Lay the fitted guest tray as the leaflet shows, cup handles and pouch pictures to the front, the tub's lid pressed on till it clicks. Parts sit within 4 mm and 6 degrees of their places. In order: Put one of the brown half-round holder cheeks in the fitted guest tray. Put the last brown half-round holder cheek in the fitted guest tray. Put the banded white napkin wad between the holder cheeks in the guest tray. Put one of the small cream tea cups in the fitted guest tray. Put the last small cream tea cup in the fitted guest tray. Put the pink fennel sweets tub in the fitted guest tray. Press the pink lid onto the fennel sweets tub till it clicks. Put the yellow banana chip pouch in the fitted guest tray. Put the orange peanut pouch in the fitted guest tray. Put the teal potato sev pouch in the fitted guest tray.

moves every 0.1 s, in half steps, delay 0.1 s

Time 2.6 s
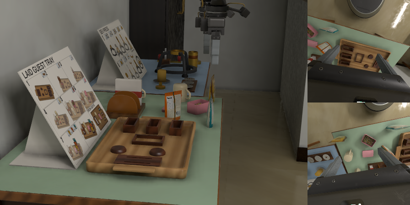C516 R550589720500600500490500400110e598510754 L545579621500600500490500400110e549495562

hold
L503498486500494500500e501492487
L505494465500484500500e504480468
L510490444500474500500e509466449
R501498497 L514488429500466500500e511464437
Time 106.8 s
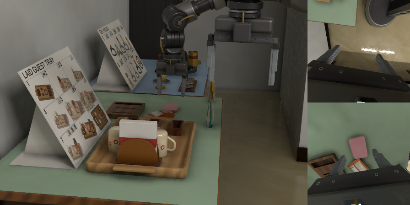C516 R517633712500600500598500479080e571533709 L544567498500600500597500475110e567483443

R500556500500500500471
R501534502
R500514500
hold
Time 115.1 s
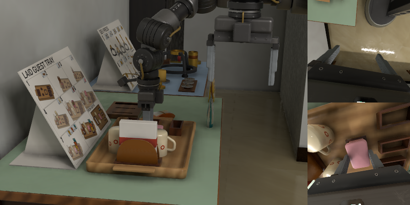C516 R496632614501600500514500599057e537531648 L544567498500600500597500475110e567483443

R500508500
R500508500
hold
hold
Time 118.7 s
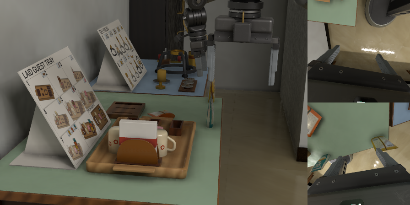C516 R549611727517598495525500597100e591518720 L544567498500600500597500475110e567483443

R546488598500502496500
R539502575
R529516549501502497500
R517516525
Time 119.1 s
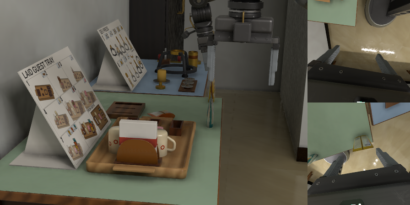C516 R558611744519598494526500596100e594519722 L544567498500600500597500475110e567483443

R506508510
hold
R500500500
hold
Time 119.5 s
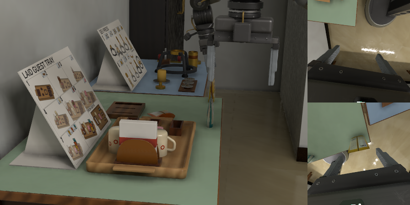C516 R559612746520598495527500596100e594520722 L544567498500600500597500475110e567483443

hold
R502518499500498500500
R505536496
R509546496e502532504
R510546498e507536506
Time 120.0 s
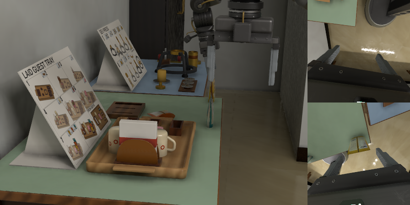C516 R560616746520598495526500597100e594522722 L544567498500600500597500475110e567483443

R510542498500500500500
R507534497500500500473
R504522498
R502510499
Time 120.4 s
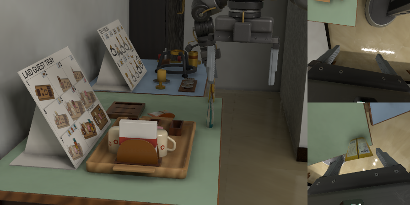C516 R561625746520598495526500597100e595528723 L544567498500600500597500475110e567483443

hold
hold
hold
R500502500500500500494
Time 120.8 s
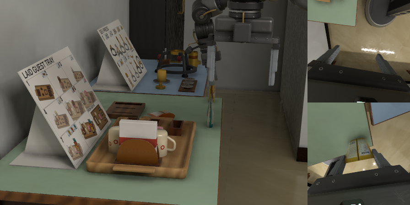C516 R562626746520598495526500597077e595529723 L544567498500600500597500475110e567483443

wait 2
R499480498
R499456492
R489440468
R479440439
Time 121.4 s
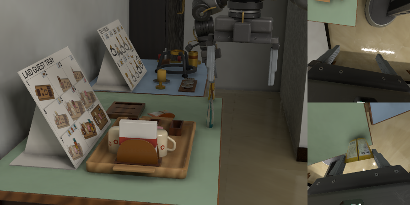C516 R561622745520598495526500597077e596527723 L544567498500600500597500475110e567483443

R470458415500498500500
R464480402
R462494397
R462496397
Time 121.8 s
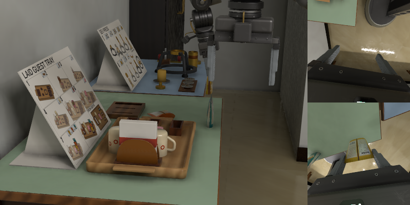C516 R556613729520598496525499597077e597522723 L544567498500600500597500475110e567482443

R464496396498500501500
R464494396499500503500e459492480
R463494394e449476471
R463494394e443476465
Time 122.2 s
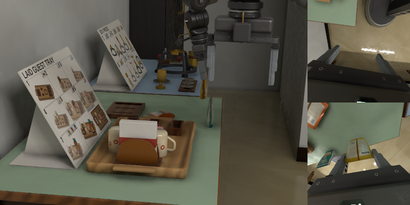C516 R549612708519598496525499597077e590521720 L544567498500600500597500475110e567483443

R463496394500498500500e439482462
R464496396
R463496399
R465496398499500503500
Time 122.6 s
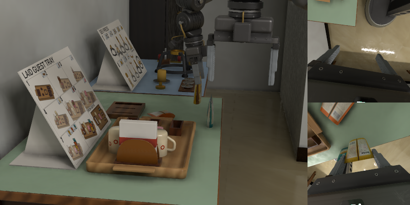C516 R541611686519598497524499597077e578517712 L544567498500600500597500475110e567483443

R463494399502498504500
R463494399502496506500
R462496397503494507500
R460496397506492508500e440488432
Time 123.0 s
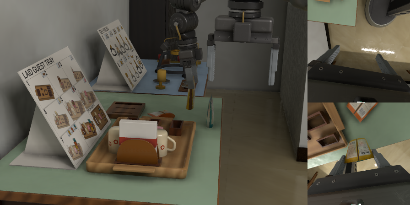C516 R533610665517599498523498597077e565517702 L544567498500600500597500475110e567483443

R460496397506490510500
R463496405507490512500e445482419
R472508425505492511500e459482430
R481520454503494507500e472496453
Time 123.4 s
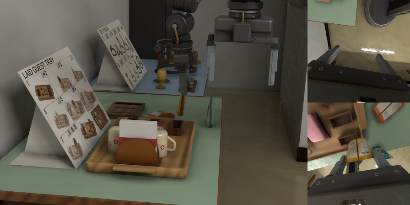C516 R526610644510599503517495598077e552515686 L544567498500600500597500475110e567483443

R491518478e486504476
R496510491
hold
hold
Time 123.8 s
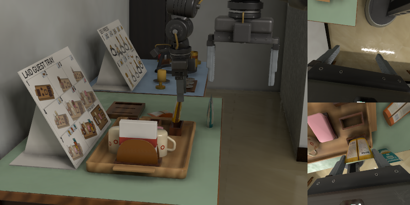C516 R523613638507600505514494599077e549514678 L544567498500600500597500475110e567483443

hold
R502504499
R502508499500498500500
R503512501
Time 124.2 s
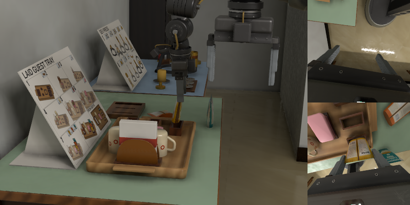C516 R523613637507600505514494599077e548515678 L544567498500600500597500475110e567483443

R501512502
R500512500
R500510500
R501506497
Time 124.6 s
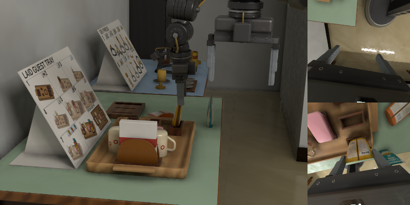C516 R523616637507600505514494599077e548516678 L544567498500600500597500475110e567483443

R503502497
R502500495499500498500
R501500497498500496500
R496502500494502490500
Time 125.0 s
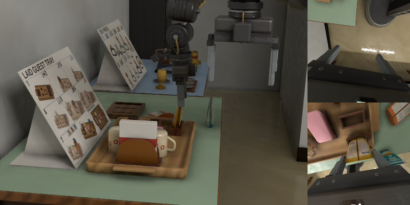C516 R523617637507600505514494599077e548517678 L544567498500600500597500475110e567483443

R491504504491502484500
R488508507491500482500
R489510509492500486500
R492514507494500492500
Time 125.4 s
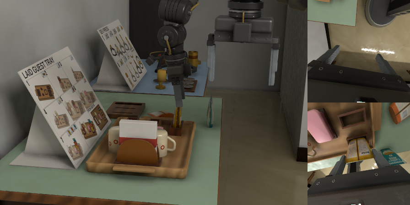C516 R522617637517599500514498599077e547519677 L544567498500600500597500475110e567483443

R497518503
R499520503499500498500
R498518501
R500512500
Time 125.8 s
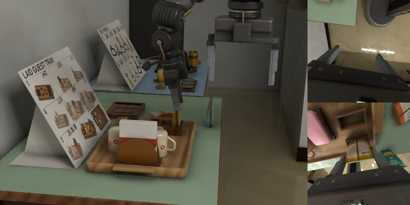C516 R521621638521598497514500599077e546522676 L544567498500600500597500475110e567483443

R502508499
R500502500
hold
hold
